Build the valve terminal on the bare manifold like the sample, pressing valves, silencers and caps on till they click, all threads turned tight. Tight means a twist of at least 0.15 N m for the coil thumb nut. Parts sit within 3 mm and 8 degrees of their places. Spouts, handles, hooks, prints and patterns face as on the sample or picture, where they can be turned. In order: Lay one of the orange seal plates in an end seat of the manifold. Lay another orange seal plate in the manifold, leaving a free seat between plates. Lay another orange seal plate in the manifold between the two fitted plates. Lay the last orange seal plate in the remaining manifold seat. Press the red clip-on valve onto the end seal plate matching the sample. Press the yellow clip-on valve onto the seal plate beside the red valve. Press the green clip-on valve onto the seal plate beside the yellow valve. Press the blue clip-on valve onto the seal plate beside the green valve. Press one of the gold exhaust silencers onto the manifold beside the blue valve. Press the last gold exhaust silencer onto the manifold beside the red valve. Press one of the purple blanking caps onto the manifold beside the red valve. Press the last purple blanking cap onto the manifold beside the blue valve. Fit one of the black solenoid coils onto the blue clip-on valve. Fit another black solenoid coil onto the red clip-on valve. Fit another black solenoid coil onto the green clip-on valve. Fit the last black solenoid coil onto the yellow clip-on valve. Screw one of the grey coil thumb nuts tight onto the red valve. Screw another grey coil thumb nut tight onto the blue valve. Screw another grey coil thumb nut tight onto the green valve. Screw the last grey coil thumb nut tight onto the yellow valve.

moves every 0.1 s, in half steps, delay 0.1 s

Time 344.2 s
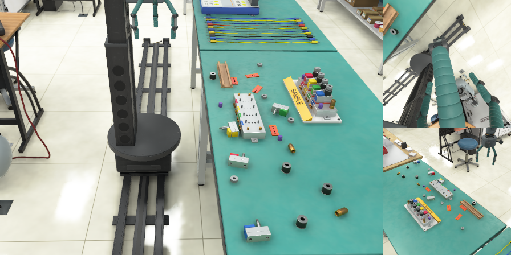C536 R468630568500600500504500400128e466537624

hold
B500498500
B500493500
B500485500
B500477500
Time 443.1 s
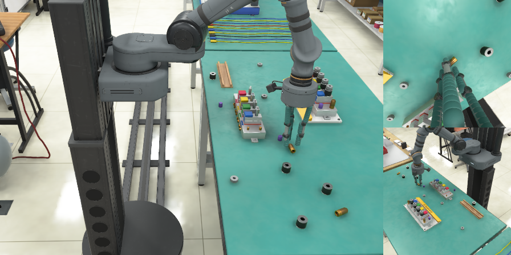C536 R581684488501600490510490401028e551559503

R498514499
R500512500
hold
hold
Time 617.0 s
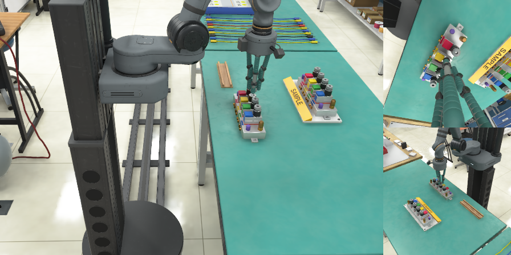C536 R556662534500600500523500597021e522541524

hold
R501506502
R500510500
R500512500
R500510500
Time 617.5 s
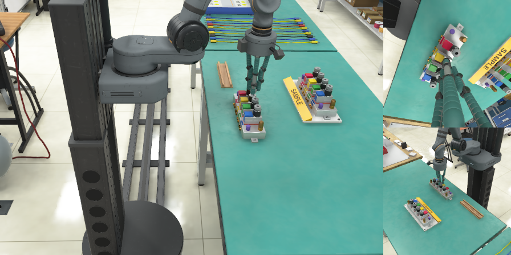C536 R556663534500600500523500597021e523541524

hold
R500500500500500500500
hold
hold
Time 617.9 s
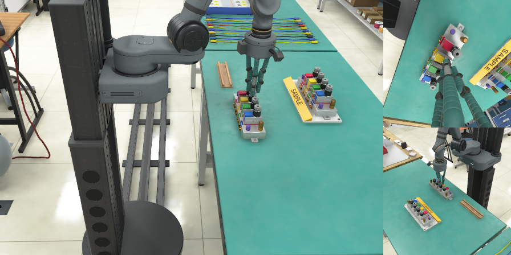C536 R555665534500600500523501597021e524542525

R500500500500506500500
R500502500500542500500
R500502500500578500500
R500504500500596500500
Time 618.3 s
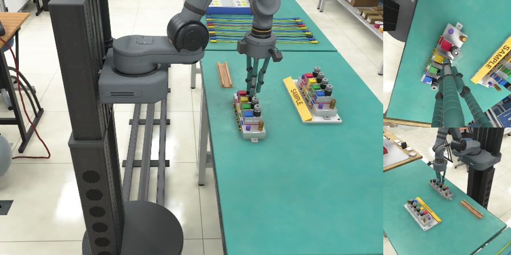C536 R555665534500600500535501594021e524542525

R500504500500600500500
R500504500500600500500
R500502500500600500500
R500502500500600500500
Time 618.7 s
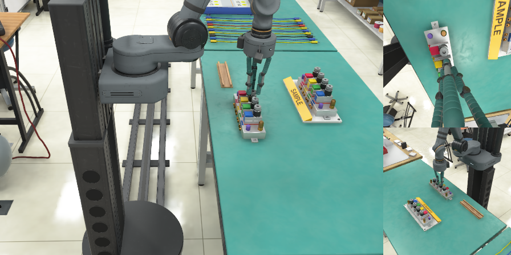C536 R556665534500600499589500546021e524541527

R500502500500600500500
R500502500500600500500
R498502501500600500500
R498502501500600500500
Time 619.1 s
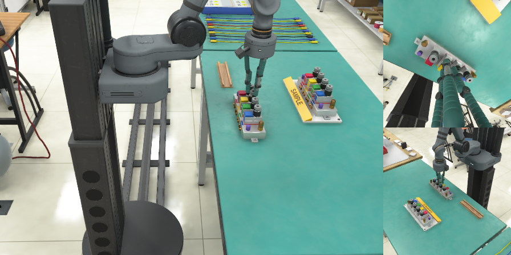C536 R556665534499600500597500474021e524541530

R498502501500600500500
R498504501500600500500
R498504501500600500500
R498502501500600500500
